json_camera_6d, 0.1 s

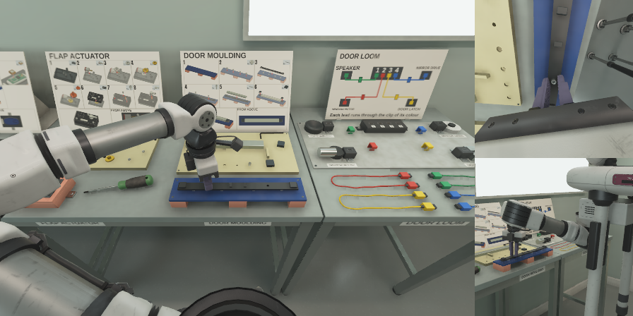R -84 69 588, 0 73 69, 33 65 -69, 16. Base. Head 0 44. Camera 508, 0 -72 -69
{"arm": {"position": [-0.084, 0.069, 0.588], "rotation": [0.945, -0.227, 0.238, 0.328, 0.650, -0.686], "gripper": 0.016}, "base": [0.000, 0.000, 0.000], "head": [0.005, 0.768]}

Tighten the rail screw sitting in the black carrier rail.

{"arm": {"position": [-0.084, 0.069, 0.588], "rotation": [0.945, -0.226, 0.237, 0.328, 0.650, -0.686], "gripper": 0.000}, "base": [0.000, 0.000, 0.000], "head": [0.004, 0.768]}
